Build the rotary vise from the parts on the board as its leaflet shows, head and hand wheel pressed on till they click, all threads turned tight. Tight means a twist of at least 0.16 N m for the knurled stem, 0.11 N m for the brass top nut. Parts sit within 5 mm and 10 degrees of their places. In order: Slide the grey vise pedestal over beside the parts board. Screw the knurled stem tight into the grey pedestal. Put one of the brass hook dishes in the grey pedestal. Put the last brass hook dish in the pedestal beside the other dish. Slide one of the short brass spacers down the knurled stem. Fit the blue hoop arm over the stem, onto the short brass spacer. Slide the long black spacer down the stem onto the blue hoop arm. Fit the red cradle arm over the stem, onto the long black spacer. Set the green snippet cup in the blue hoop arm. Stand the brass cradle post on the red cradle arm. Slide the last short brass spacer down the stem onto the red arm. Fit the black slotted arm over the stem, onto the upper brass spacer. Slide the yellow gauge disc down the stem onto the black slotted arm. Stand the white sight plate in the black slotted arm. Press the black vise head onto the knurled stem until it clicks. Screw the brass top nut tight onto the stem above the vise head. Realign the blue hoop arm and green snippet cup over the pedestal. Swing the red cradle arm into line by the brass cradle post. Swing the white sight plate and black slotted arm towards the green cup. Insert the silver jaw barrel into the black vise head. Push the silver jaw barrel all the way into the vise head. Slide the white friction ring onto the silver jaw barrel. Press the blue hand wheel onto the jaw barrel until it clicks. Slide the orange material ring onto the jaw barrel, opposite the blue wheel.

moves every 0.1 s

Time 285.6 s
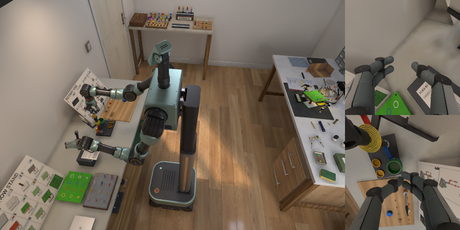C548 R344805529500600500403500523000t500492645i512507646m488507646e424751528 L328797447430561536568544558037t500528645i512473647m488474647e444780416

Rt500488501i500511501m500511501 L536512461504477497500
R501497500 L538512458505473497500
R501490500 L540513457506470498500
R501482501i500501500m500501500 L540513457506470498500
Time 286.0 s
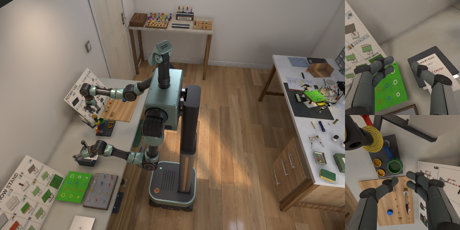C548 R344802529500600500403500524017t500482646i512516647m488516647e424751528 L345803428422562511541536584037t500528645i512473647m488474647e464785411

R502474500 L539512457506469498500
R501469500 L539513457506469499500
R501476500 L539513457506470500500
R501486500 L539513456506471501500
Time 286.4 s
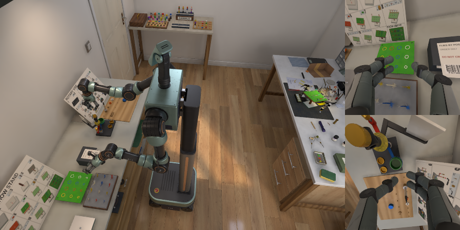C548 R344792529500600500403500523017t500482646i512516647m488516647e422749527 L361808408425564483500527596037t500528645i512473647m488474647e481785406

L536512459504474501500
L531511466503479501500
L523508474502485501500
L515505483501490501500
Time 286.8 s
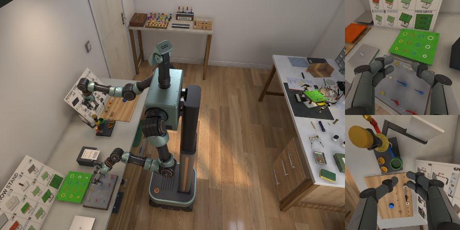C548 R344791529500600500403500523017t500482646i512516647m488516647e422748527 L373812394431563466474522594037t500528645i512473647m488474647e491783399

L508502492501494500500
hold
hold
hold
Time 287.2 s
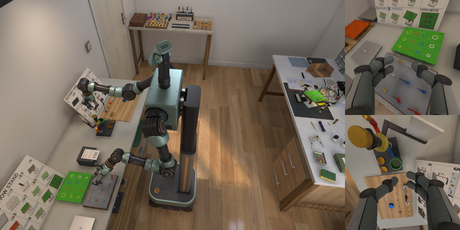C548 R344792529500600500403500523017t500482646i512516647m488516647e422748527 L374813393432564464470521593037t500528645i512473647m488474647e491782398

hold
hold
hold
L500499501
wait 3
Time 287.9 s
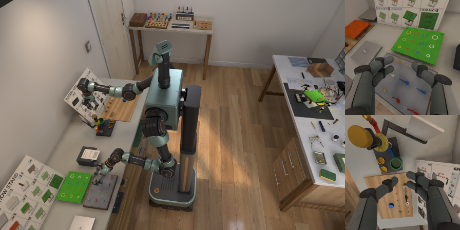C548 R344792529500600500403500523017t500482646i512516647m488516647e422748527 L373813393432564464470521593037t500528645i512473647m488474647e491783398

B500498499
B500491496
B501481493
B501471489
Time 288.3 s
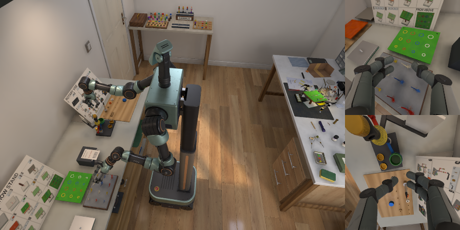C548 R345791535500600501403500525017t500482646i512516647m488516647e423748532 L373813399432564465472521594037t500528645i512473647m488474647e491783402

B500462486
B500454483
B500447480
B500442478
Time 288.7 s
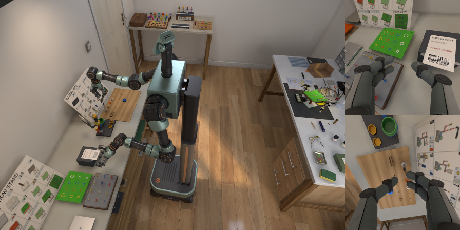C548 R352792566500600500405500530017t500482646i512516647m488516647e429749555 L372813428430564469477521595037t500528645i512473647m488474647e490783423

B500438477
B500433475
L502498503 B500433474
B499431473
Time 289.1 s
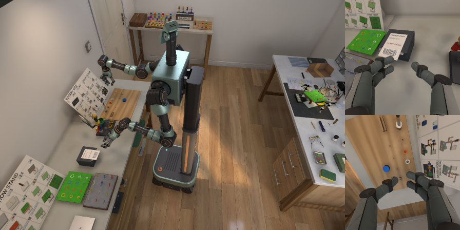C548 R364792606500600500407500537017t500482646i512516647m488516647e440749588 L374813467428564474484521596037t500528645i512473647m488474647e491783451

B499433475
B500435475
B500440477
B500446479
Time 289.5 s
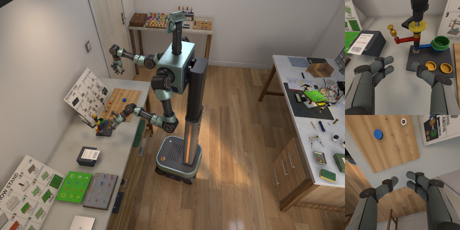C548 R379792643500600500410500544017t500482646i512516647m488516647e453749620 L379813503426564479491522597037t500528645i512473647m488474647e494782479

B500452482
B501460485
B500470488
B500479492
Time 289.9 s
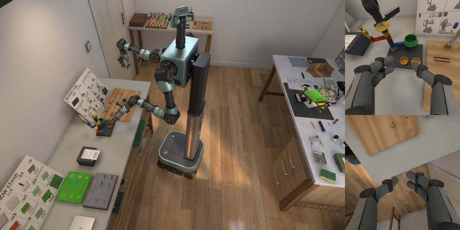C548 R389792664500600500412500548017t500482646i512516647m488516647e463749640 L382813525425564482496522598037t500528645i512473647m488474647e497783498

B500488496
hold
hold
hold
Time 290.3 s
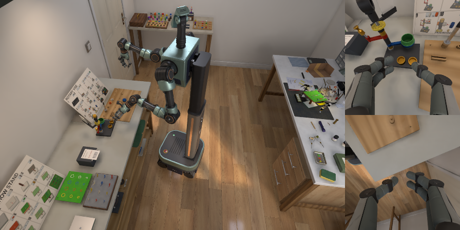C548 R389792665500600500412500548017t500482646i512516647m488516647e465748643 L383813526425564483496521598037t500528645i512473647m488474647e497783500

hold
hold
hold
hold
